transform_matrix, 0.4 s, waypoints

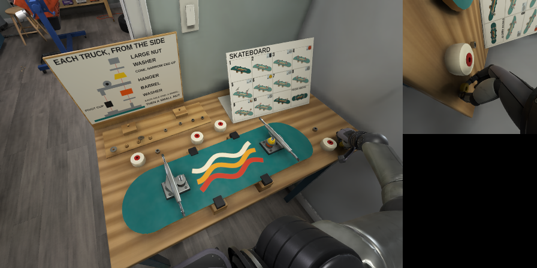R 263 -750 13, -13 -48 -87, 96 -26 0, 9, tips 13 24 104, 13 55 105, 5 37 60, -8 34 54. Base. Head -25 52. Camera 118 -35 635, 56 -26 -79, -42 -91 0
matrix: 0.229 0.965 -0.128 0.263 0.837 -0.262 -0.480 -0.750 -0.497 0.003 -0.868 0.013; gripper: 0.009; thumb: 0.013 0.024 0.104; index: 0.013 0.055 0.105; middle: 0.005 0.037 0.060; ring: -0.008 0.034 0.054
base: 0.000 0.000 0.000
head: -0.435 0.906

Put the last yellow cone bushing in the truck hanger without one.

matrix: 0.229 0.965 -0.128 0.263 0.837 -0.262 -0.480 -0.750 -0.497 0.003 -0.868 0.041; gripper: 0.000; thumb: 0.014 0.035 0.101; index: 0.015 0.045 0.102; middle: 0.005 0.037 0.055; ring: -0.008 0.034 0.051
